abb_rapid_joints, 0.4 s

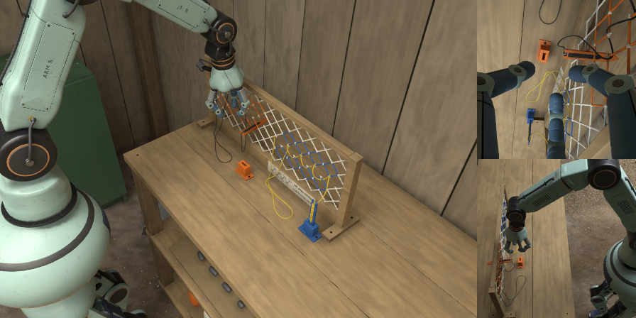R joints 4 21 103 -1 43 12, 510 -38 1036, 14 -2 -99, 95 -26 14, 40, tips 0 -36 147, 21 12 147, -21 12 147. Torso joints 308. Base. Camera -58 -832 1742, 44 59 -68, 80 -60 -1
MoveAbsJ [3.8,21.0,103.1,-0.8,42.6,12.2], vmax, fine, tool0;
g_MoveTo 40.4;
Set_thumb [0.0,-35.6,146.8];
Set_index [21.1,12.2,147.0];
Set_middle [-21.4,12.2,147.1];
Set_torso [308.0];
Set_base [0.0,0.0,0.0];

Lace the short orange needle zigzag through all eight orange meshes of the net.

MoveAbsJ [2.7,24.3,84.7,-2.1,63.3,61.7], vmax, fine, tool0;
g_MoveTo 40.8;
Set_index [21.2,12.4,147.0];
Set_middle [-22.2,12.1,147.9];
Set_base [0.0,-0.2,0.0];
